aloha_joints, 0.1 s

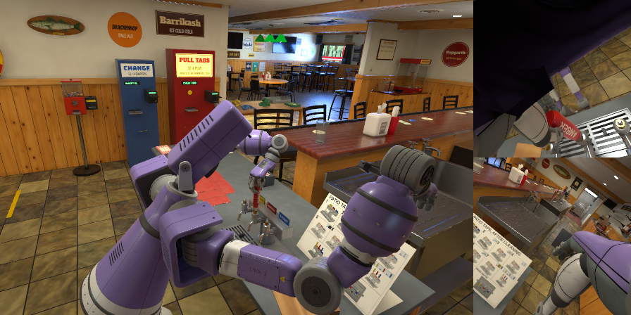R joints 120 62 -24 76 71 -106 -2, 499 -453 521, 21 7 -97, 97 12 22, 96, tips 15 -12 123, 21 106 124, 4 106 125, -12 107 122. L joints 132 28 -94 74 135 -114 -115, 465 125 307, 1 0 -100, 98 18 1, 21, tips 15 -26 124, 24 -63 125, 5 -62 125, -10 -44 55. Torso joints 415. Base. Camera -152 -737 881, 47 80 -38, 87 -49 4
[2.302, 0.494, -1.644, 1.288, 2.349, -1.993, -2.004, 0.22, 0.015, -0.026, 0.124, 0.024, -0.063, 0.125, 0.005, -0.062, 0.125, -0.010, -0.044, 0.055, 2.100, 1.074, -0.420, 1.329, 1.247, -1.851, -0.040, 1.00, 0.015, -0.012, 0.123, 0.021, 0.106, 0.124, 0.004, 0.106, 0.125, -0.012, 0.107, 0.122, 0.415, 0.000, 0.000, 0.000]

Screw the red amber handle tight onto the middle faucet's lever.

[2.495, 0.357, -1.968, 1.309, 2.367, -2.023, -2.554, 0.07, 0.017, -0.053, 0.115, 0.022, -0.050, 0.120, 0.005, -0.051, 0.120, -0.010, -0.044, 0.055, 2.096, 1.076, -0.419, 1.329, 1.248, -1.849, -0.040, 1.00, 0.015, -0.012, 0.123, 0.021, 0.106, 0.124, 0.004, 0.106, 0.125, -0.012, 0.107, 0.122, 0.416, 0.000, 0.000, 0.000]
